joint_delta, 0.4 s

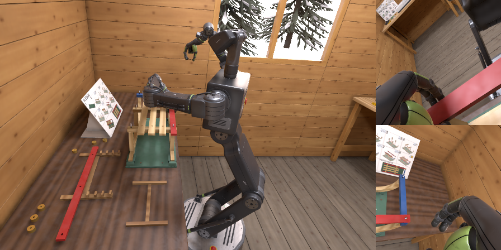R joints 83 77 -27 114 84 -115 38, 360 -404 479, 0 0 -100, 98 -18 0, 34, tips 15 22 125, 24 71 126, 6 72 126, -10 40 66, -22 39 60. L joints 84 -6 -90 64 122 -83 -89, 375 -144 197, 0 -5 -100, 90 43 -2, 28, tips 15 -26 124, 24 -68 125, 6 -69 125, -10 -42 56, -22 -42 51. Torso joints 459. Base. Camera -120 1096 831, 26 -84 -48, -94 -33 7

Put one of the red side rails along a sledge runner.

R500500500500500500500501t500500500i500500500m500500500r500500500l500500499 L500500500500500500500507t500503500i500497500m500497500r500500501l501501501 B500500500
